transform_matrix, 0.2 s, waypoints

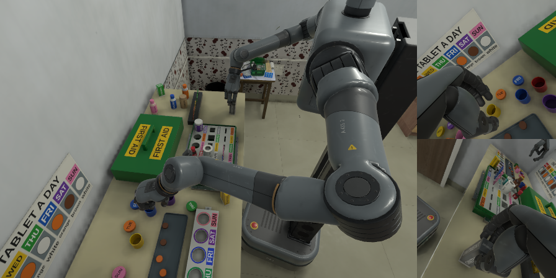R 420 -196 86, 0 0 -100, -6 100 0, 26, tips 17 25 123, 25 68 124, 6 68 124, -13 40 66. L 440 500 194, 0 0 -100, -95 -30 0, 29, tips 17 -24 124, 26 -70 125, 6 -69 125, -13 -40 66. Base. Camera 147 749 833, 28 -63 -73, -92 -39 -2
right matrix: -0.998 -0.063 -0.002 0.420 -0.063 0.998 -0.001 -0.196 0.002 -0.001 -1.000 0.086; gripper: 0.026; thumb: 0.017 0.025 0.123; index: 0.025 0.068 0.124; middle: 0.006 0.068 0.124; ring: -0.013 0.040 0.066
left matrix: 0.299 -0.954 -0.003 0.440 -0.954 -0.299 -0.003 0.500 0.002 0.004 -1.000 0.194; gripper: 0.029; thumb: 0.017 -0.024 0.124; index: 0.026 -0.070 0.125; middle: 0.006 -0.069 0.125; ring: -0.013 -0.040 0.066
base: 0.000 0.000 0.000

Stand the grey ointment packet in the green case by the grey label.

right matrix: -0.998 -0.063 -0.002 0.420 -0.063 0.998 -0.002 -0.195 0.002 -0.002 -1.000 0.086; gripper: 0.018; thumb: 0.017 0.028 0.123; index: 0.025 0.063 0.124; middle: 0.006 0.063 0.124
left matrix: 0.298 -0.955 -0.004 0.440 -0.955 -0.298 -0.004 0.500 0.003 0.005 -1.000 0.193; thumb: 0.017 -0.023 0.124; ring: -0.013 -0.041 0.065
